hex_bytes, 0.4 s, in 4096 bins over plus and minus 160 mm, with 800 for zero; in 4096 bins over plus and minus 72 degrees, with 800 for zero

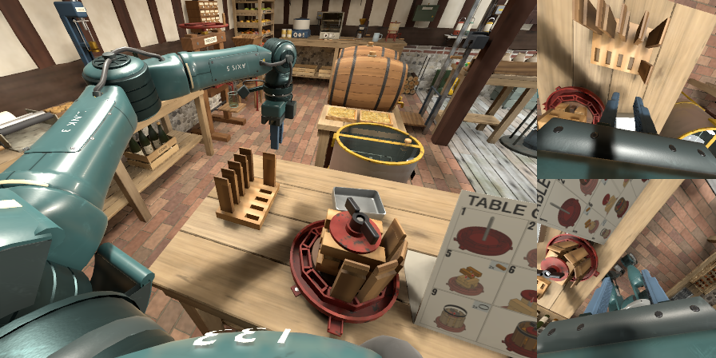R 347 162 31, 1 100 -1, 56 -1 -83, 52. L 23 296 512, 1 100 -1, 33 1 95, 26. Base. Head 29 40. Camera 531, 0 64 76, 100 0 0

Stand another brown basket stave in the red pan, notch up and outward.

8008008008008008008769A89DA9AD800800800C3F800800800800800
